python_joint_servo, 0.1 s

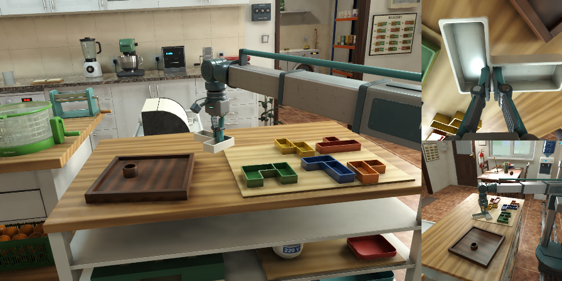R joints 60 94 184 184 0 -95 -98, 456 -717 107, 0 0 -100, 61 -79 -1, 3. Torso joints 622. Base. Camera 585 305 453, -9 -94 -33, -99 12 -5
arm.servo_j([1.056, 1.646, 0.184, 0.184, -0.001, -1.652, -1.718])
arm.gripper.move(0.003)
torso.move(0.622)
base.move(0.000, 0.000, 0.000)

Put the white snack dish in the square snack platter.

arm.servo_j([0.991, 1.641, 0.210, 0.210, 0.001, -1.643, -2.029])
arm.gripper.move(0.000)
